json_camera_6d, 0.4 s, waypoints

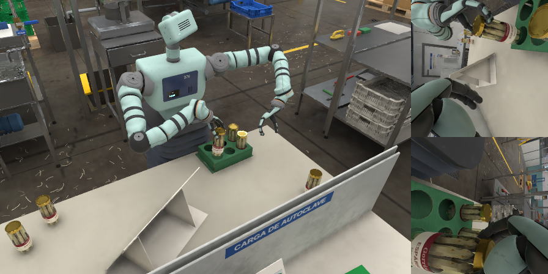R 68 -15 1481, 43 86 27, 40 -45 79, 48, tips 13 9 105, 18 70 105, 3 69 105. L 296 -23 1432, 13 99 6, 93 -14 35, 64, tips 12 -1 104, 18 -78 106, 3 -78 105. Base. Camera 1088, 0 -79 -61
{"right": {"position": [0.068, -0.015, 1.481], "rotation": [-0.804, 0.236, 0.545, 0.405, -0.454, 0.794], "gripper": 0.048, "thumb": [0.013, 0.009, 0.105], "index": [0.018, 0.070, 0.105], "middle": [0.003, 0.069, 0.105]}, "left": {"position": [0.296, -0.023, 1.432], "rotation": [-0.353, -0.008, 0.936, 0.926, -0.143, 0.348], "gripper": 0.064, "thumb": [0.012, -0.001, 0.104], "index": [0.018, -0.078, 0.106], "middle": [0.003, -0.078, 0.105]}, "base": [0.000, 0.000, 0.000]}

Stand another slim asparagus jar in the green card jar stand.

{"right": {"position": [0.067, -0.011, 1.483], "rotation": [-0.804, 0.234, 0.546, 0.407, -0.454, 0.793], "gripper": 0.033, "thumb": [0.014, 0.037, 0.099], "index": [0.017, 0.052, 0.103], "middle": [0.004, 0.058, 0.102]}, "left": {"position": [0.296, -0.023, 1.432], "rotation": [-0.353, -0.008, 0.936, 0.926, -0.144, 0.348], "gripper": 0.065, "thumb": [0.012, 0.000, 0.105], "index": [0.018, -0.078, 0.106], "middle": [0.003, -0.079, 0.105]}, "base": [0.000, 0.000, 0.000]}
